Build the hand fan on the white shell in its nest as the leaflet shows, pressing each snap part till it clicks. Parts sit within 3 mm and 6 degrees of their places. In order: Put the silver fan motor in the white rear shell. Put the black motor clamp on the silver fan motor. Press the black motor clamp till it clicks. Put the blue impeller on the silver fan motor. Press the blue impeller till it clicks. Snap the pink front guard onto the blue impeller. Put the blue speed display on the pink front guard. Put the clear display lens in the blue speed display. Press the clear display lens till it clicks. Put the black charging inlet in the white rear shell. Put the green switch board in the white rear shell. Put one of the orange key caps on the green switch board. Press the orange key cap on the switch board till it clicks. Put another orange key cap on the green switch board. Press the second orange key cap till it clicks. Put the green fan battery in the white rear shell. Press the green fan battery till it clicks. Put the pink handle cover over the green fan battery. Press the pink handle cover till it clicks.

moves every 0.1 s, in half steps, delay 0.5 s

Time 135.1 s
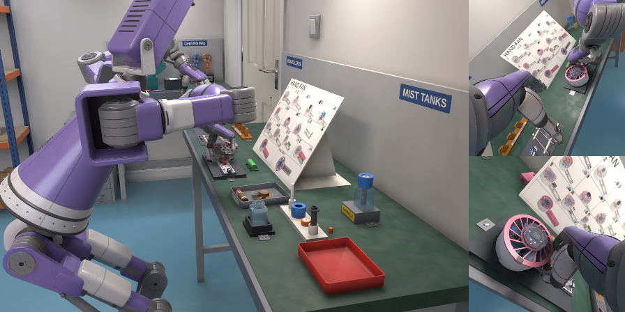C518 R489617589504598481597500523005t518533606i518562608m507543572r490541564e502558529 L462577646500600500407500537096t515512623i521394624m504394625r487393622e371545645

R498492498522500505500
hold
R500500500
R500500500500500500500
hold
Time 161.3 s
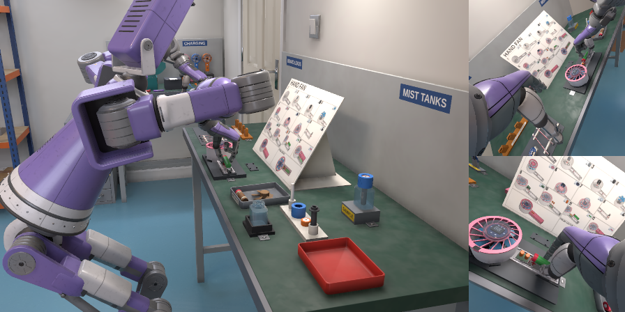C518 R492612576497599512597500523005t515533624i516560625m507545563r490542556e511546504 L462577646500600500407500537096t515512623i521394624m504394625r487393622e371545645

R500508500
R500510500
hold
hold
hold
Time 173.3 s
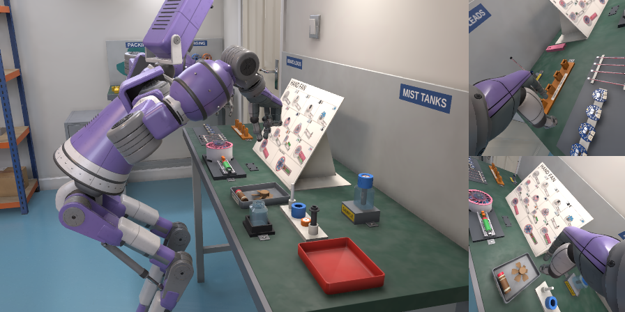C518 R517576518500600499567500574003t515534624i516559625m506544574r490540566e444566477 L486604717500600500407500537029t515484625i515423625m506457575r490460566e392550720

L594500408500540500500
L596498408500542498500e645554492
L594500410500542498500e642540478
L592500408500542500500
L592500408500540500500
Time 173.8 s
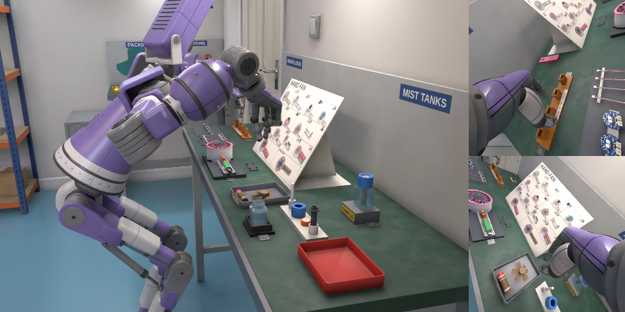C518 R517576518500600499567500574003t515534624i516559625m506544574r490540566e444566477 L501603703500600500415500553029t515484625i515423625m506457575r490460566e409558726

L594500408500540498500
L590504412500538498500
L582508419500532500500
L569512430500526500500e583496431
L554518446500520498500
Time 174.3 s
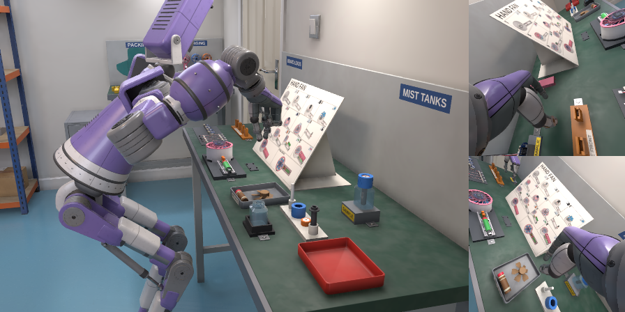C518 R517576518500600499567500574003t515534624i516559625m506544574r490540566e444566477 L525603680499600500440499580029t515484625i515423625m506457575r490460566e445571723

L532526468500512498500
L515530487
L504520498
hold
hold
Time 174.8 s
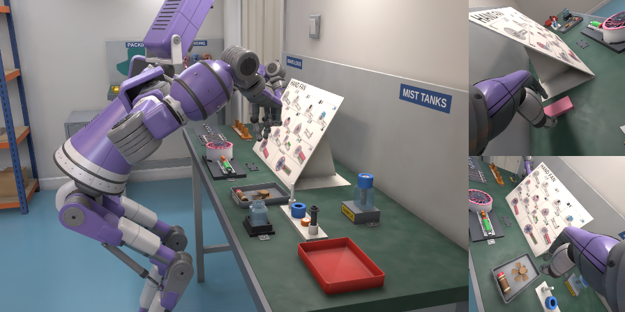C518 R518576518500600499567500574003t515534624i516559625m506544574r490540566e444566477 L547604659499600500467499594029t515484625i515423625m506457575r490460566e475574705

hold
L496512506
L495526512498502500500
L495536514
L497540512
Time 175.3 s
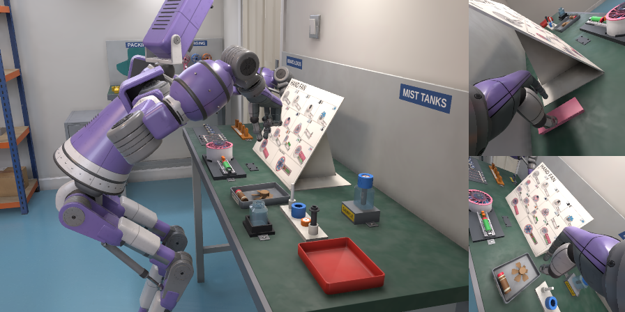C518 R517576518500600499567500574003t515534624i516559625m506544574r490540566e444566477 L551609654500600500472500596029t515484625i515423625m506457575r490460566e480575700

L498536506
L498526502
L500514500
L500504500
hold
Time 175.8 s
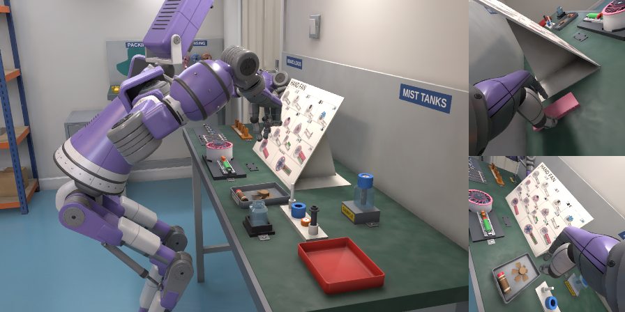C518 R517576518500600499567500574003t515534624i516559625m506544574r490540566e444566477 L550614656500600499473501596029t515484625i515423625m506457575r490459566e478577701

hold
Lt500497500i500503500
Lt500495500i500505500
Lt500494500
Lt500495500i500505500
Lt500495500i500505500
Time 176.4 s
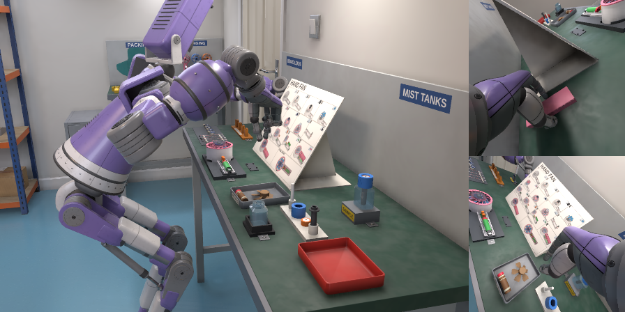C518 R517576518500600499567500574003t515534624i516559625m506544574r490540566e444566477 L550619657500600499473501596029t515484625i515423625m506457575r490460566e477580701

Lt500495500i500505500
Lt500499500i500501500
Lt500495499i500505499m500500499r500500499
Lt500491498i501509498m500500497r500500497
Lt500488497i501512497
Lm500500497r500500497
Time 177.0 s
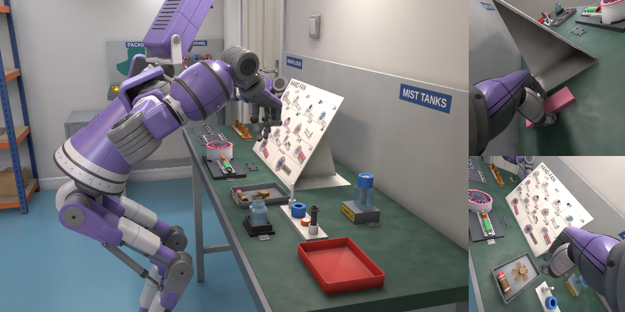C518 R517576518500600499567500574003t515534624i516559625m506544574r490540566e444566477 L550619657500600499473501596019t515477625i515429625m506457575r490460566e477580701

L500498500t501488497i501513497m500500497r500500497
L500492500m500500497r500500497
L498474504m500500497r500500497
L491458509500498500500
L466450526500494500500i502512497m500500497r500499497e469476538
L441452538500486500500
L427456535502478500500m500500497r500499498
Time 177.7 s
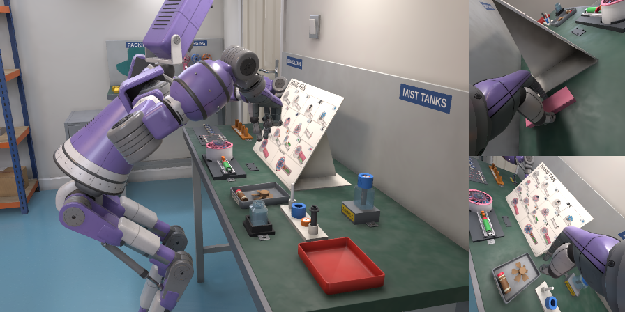C518 R517576518500600499567500574003t515534624i516559625m506544574r490540566e444566477 L550619657500600499473501596016t515475624i515431625m506456570r490459562e477580701

L429464519500472500500
L439474506500476500500m500499498r500499499
L456484501500484502500
L478492501
L492498499
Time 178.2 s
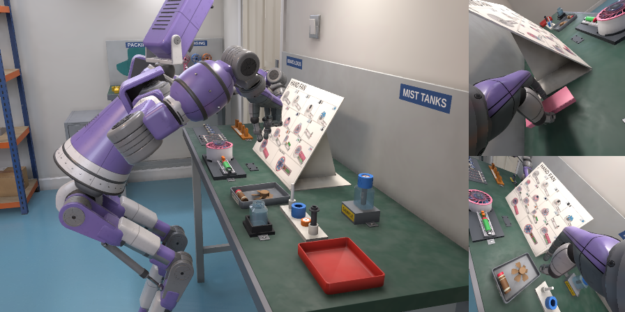C518 R518577518500600500567500574003t515534624i516559625m506544574r490540566e444566477 L544609661500600500468500595016t515475624i515431625m506456566r490459558e471576708

hold
hold
B499500500
B491499500
B477499500
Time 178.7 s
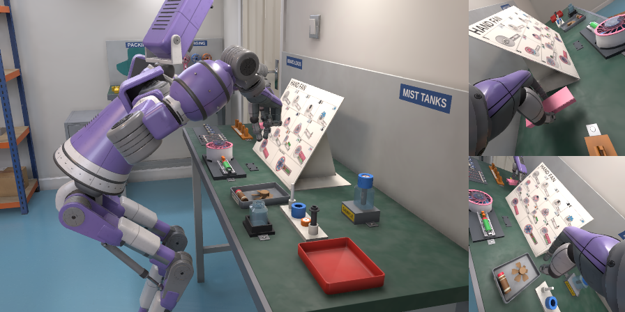C518 R517576518500600500567500574003t515534624i516559625m506544574r490540566e444566477 L531603664500600501453500588017t515475624i515431625m506455563r490457556e458574717

B461498500
B448498500
B442498500
L498498500 B443498500
B449498500
B462499500
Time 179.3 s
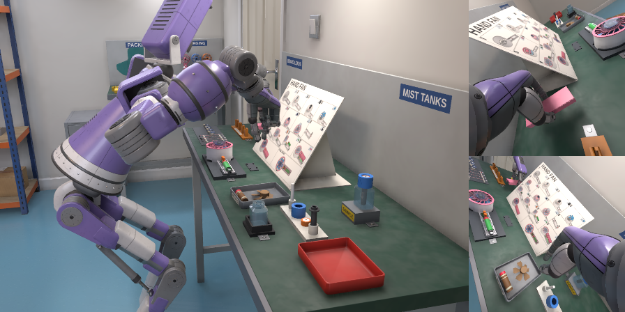C518 R515577517500600499567501574003t515534624i516559625m506544574r490540566e441566476 L528604663499600500453499588017t515475624i515431625m506455563r490457556e455574716

B478499500
hold
hold
hold
hold
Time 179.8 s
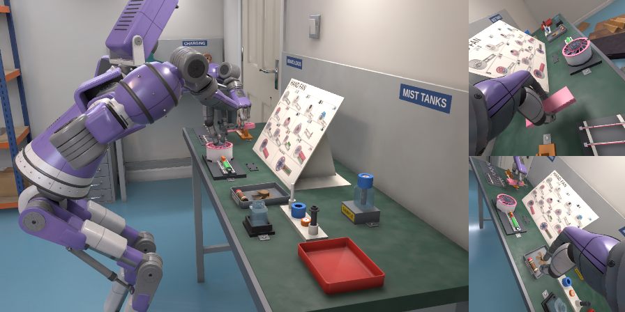C518 R487576510501600499567500574003t515534624i516559625m506544574r490540566e414566468 L500603655500600500453500588017t515475624i515431625m506455563r490457556e428574709

hold
hold
hold
L499482490500494500500
L498464474500484500500
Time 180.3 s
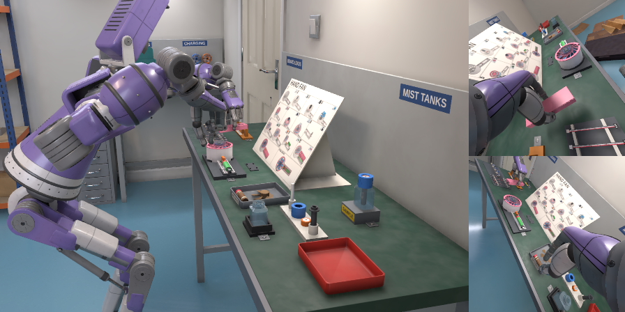C518 R482577508500600499567500574003t515534624i516559625m506544574r490540566e409566467 L495603654500600500453500588017t515475624i515431625m506455563r490457556e423574707

L498460440500472500500
L496468408500460500500
L494480381500452500500
L493488371500444500500
L493496369498440500500
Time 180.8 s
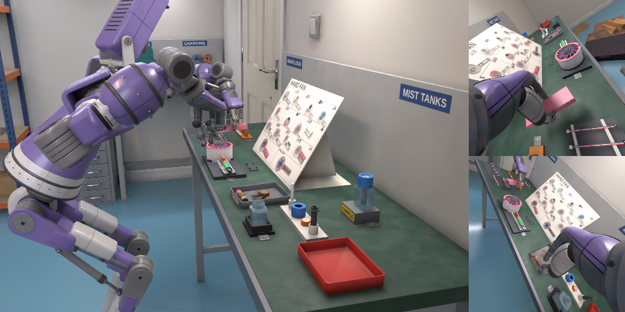C518 R482576508500600499567500574003t515534624i516559625m506544574r490540566e409566467 L495602653500600500452500588017t515475624i515431625m506455563r490457556e423573707

L493498371498438500500e589484422
L493500371498436500500
L493500369500436498500
L493502369498440498500
L494504375498444500500e570454356
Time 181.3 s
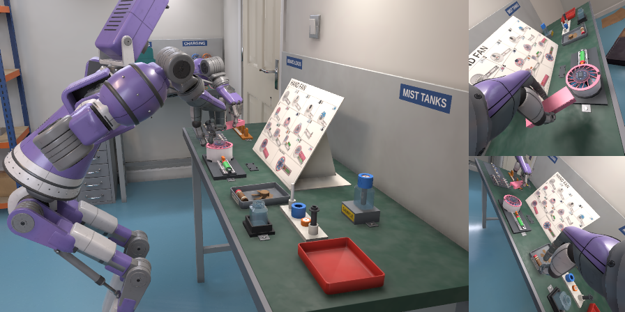C518 R482576508500600499567500574003t515534624i516559625m506544574r490540566e409566467 L494595630499600501424499565017t515475624i515431625m506455563r490457556e433570701

L493510391498452500500e547432371
L494518407500458498500e530434386
L496534442500468500500e515468423
L498548470500474500500e508496448
L501548492498482500500
